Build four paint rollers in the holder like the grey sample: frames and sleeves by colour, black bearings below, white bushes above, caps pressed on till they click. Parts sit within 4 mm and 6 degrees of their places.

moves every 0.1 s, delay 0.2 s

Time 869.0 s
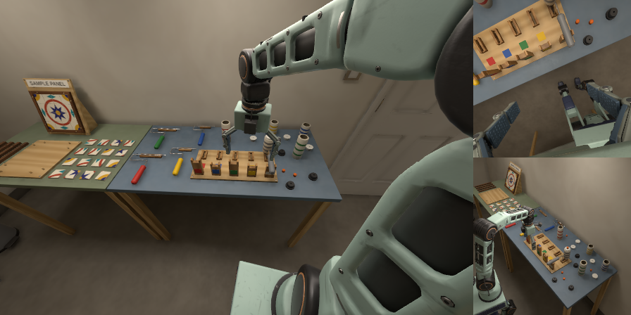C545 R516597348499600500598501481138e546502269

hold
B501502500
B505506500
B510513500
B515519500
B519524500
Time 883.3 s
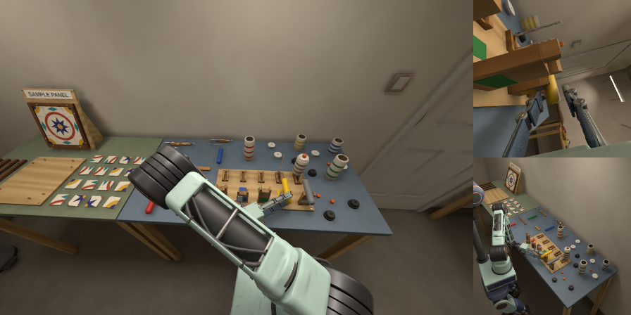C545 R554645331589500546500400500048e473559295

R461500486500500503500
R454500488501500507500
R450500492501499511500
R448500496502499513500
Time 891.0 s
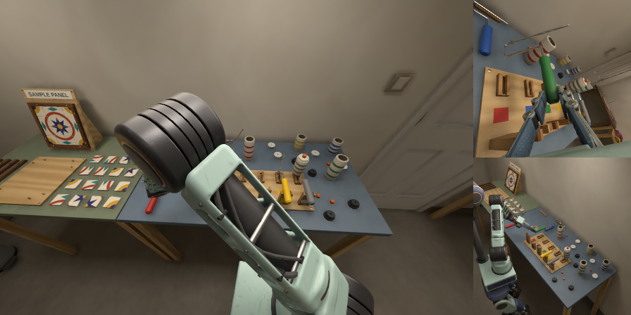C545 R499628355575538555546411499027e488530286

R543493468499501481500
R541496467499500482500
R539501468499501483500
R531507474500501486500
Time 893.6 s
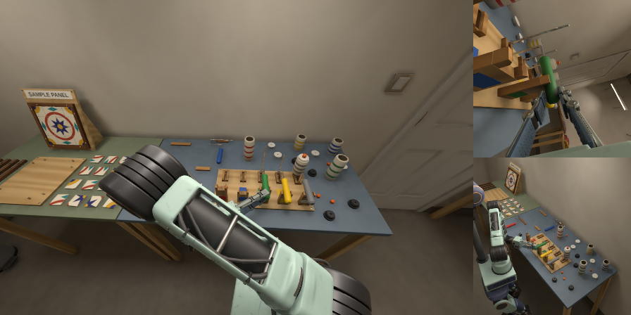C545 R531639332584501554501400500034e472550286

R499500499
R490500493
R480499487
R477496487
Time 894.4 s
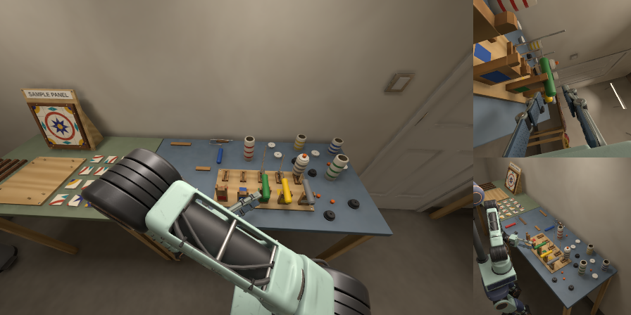C545 R522636326584502554503400500048e472548281

R496480523501499511500
R495486529502499514500
R493492534502499516500
R491497536502499518500
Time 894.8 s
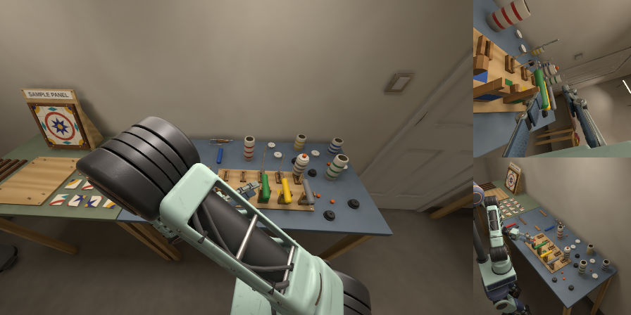C545 R519627333582513555517401499048e480535280

R490502534502499518503
R488504535503498518500
R488506534503498518504
R487508534502498519500
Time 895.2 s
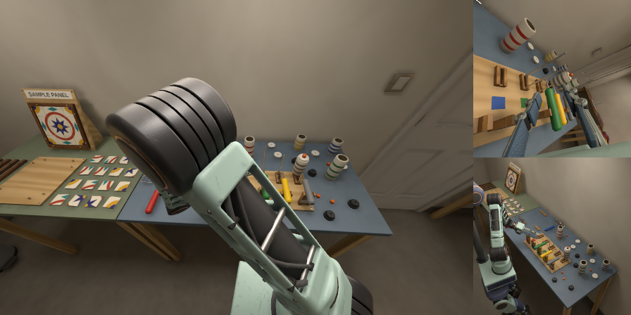C545 R515626349576533556542409496051e491525282

R486510533502498519500
R484510532502498518503
R483511532502498518506
R482511531502498519500
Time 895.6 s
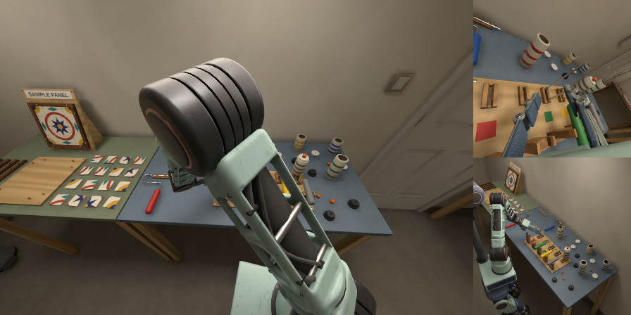C545 R509630364563551559566425494056e498522286

R482512531502498519500
R481512530502498519500
R480512529502498518500
R478512530502498519500
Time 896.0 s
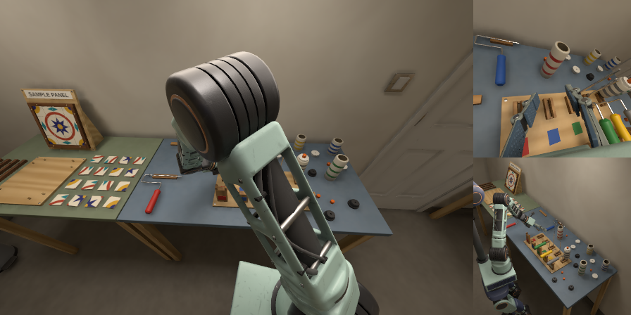C545 R501635377546564561584446494060e502521290

R477513529502498519503
R476514529502499519503
R475514528502499519500
R476514526502498518500
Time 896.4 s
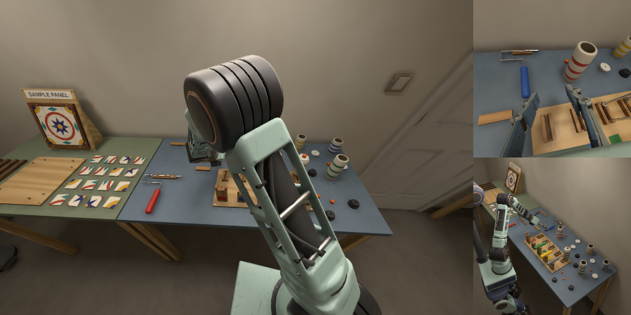C545 R491640390525573564596472495063e505523295

R478514523503498516500
R483513516502499512500
R489511509501499507500
R495506504
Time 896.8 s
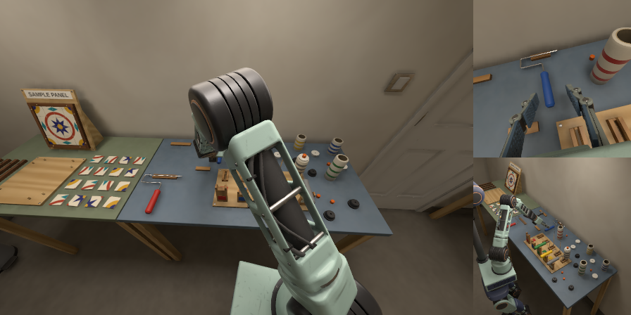C545 R481646401506575566600496495063e503528301

hold
hold
hold
R499508500500500500493
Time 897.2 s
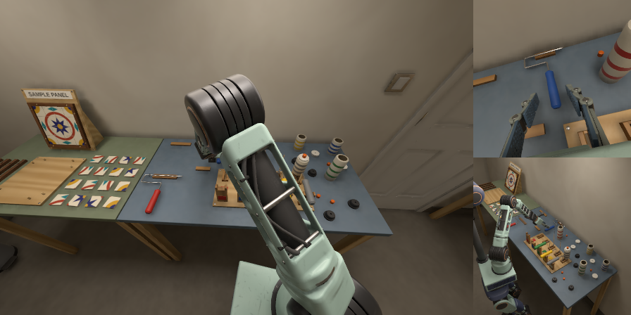C545 R479649402502575567600500496063e501531302

R499517501500500500487
R499523501
R500525500500500500495
R500522499
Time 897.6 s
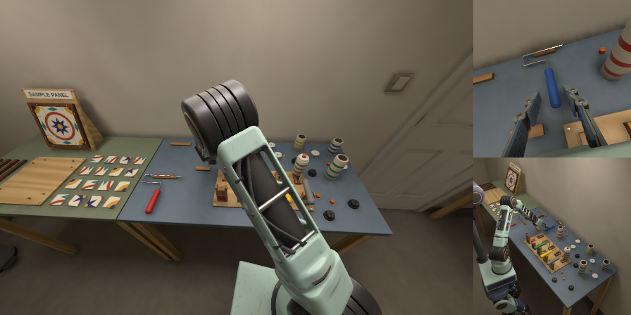C545 R479653403502575567600500496050e499533303

R500517500
R500509500
R500503500
hold
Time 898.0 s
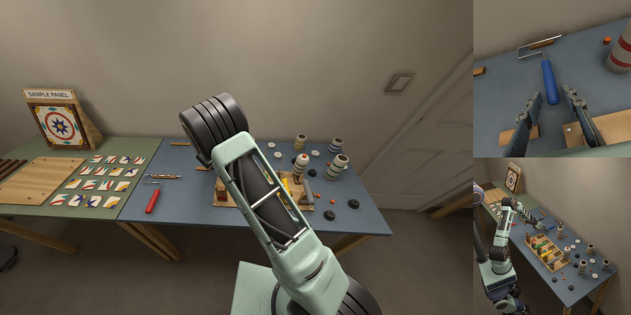C545 R479662403502575567600500496047e496539306

R500499500500500500493
hold
R500500500
hold
R500500500500500500476
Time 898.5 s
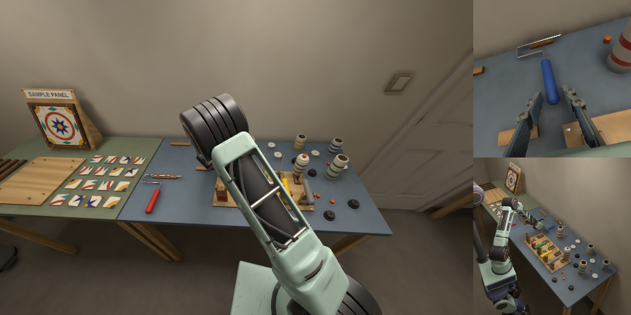C545 R479662403502575567600500496041e496539307

hold
hold
hold
hold
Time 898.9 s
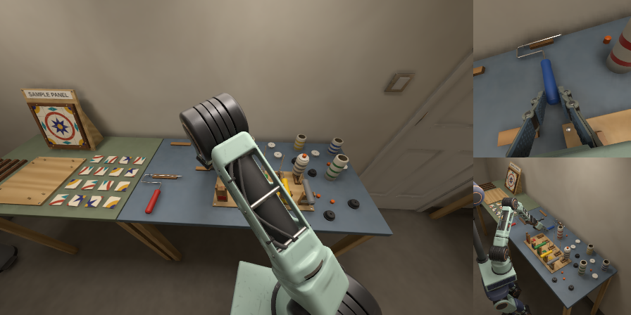C545 R479662403502575567600500496029e496539307

hold
hold
hold
R502491495500500497500
R504481490500500494500
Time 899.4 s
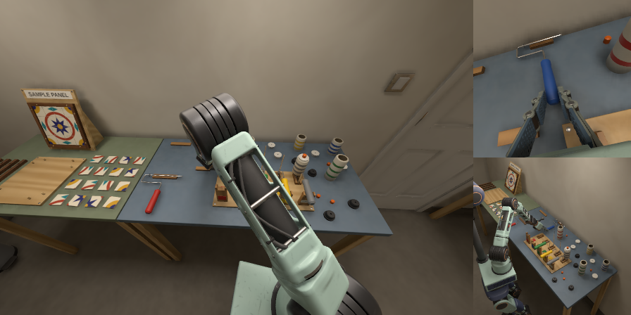C545 R479662403502575567600500496027e496539307

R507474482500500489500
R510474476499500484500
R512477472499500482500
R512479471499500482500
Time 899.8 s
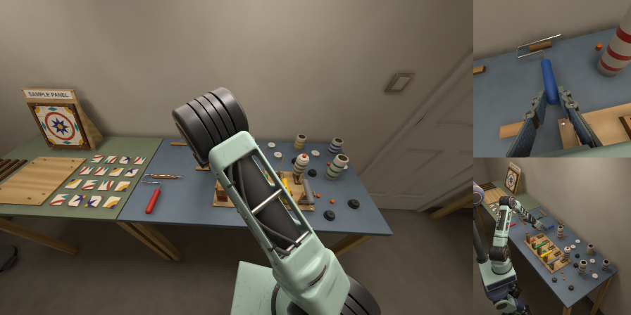C545 R480655398509574567600492496027e496534301

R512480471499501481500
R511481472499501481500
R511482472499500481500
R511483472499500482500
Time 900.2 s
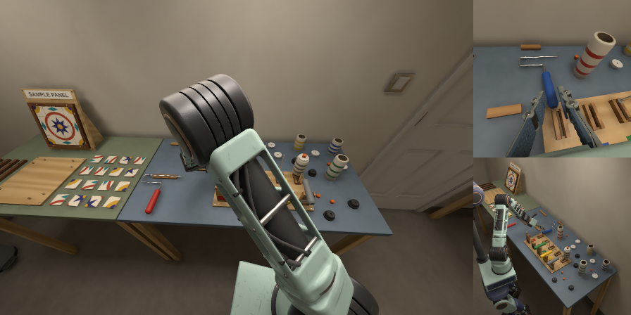C545 R486646386528570566594465497028e496528294

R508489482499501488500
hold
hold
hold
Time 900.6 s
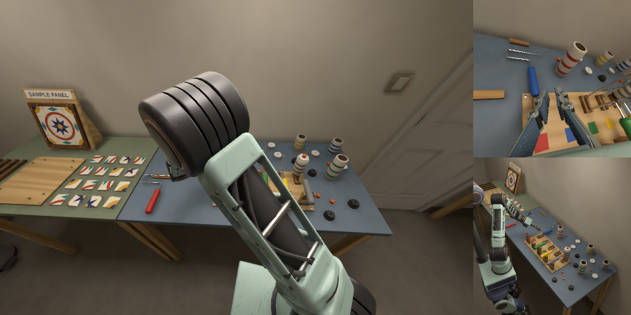C545 R490639376543563565584445498016e495526289

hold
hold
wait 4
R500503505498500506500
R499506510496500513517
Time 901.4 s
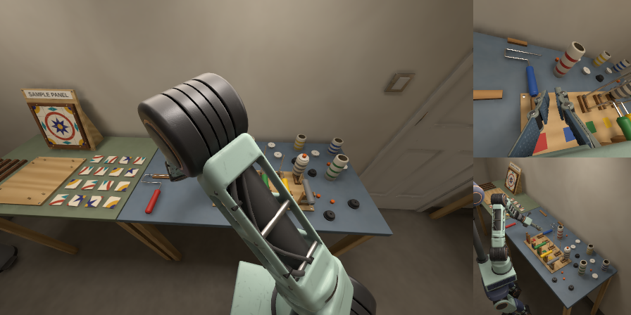C545 R490639376545562565583444497016e494526289

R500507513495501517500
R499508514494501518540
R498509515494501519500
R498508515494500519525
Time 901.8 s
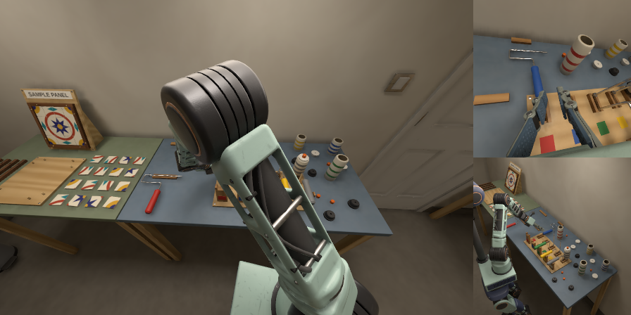C545 R490641380533573560592460499031e500524291

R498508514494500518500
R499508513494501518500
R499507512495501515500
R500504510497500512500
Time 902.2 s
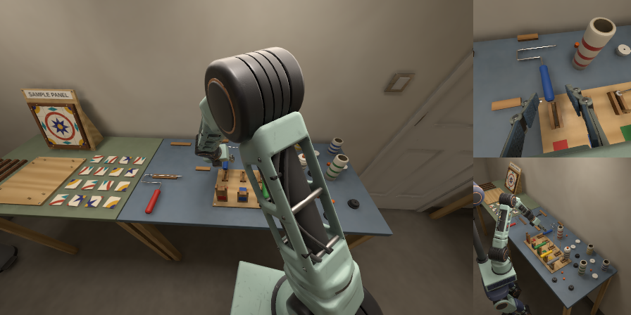C545 R489645386512584552599486500062e510521297

hold
hold
R499500500
R500500500500500500500
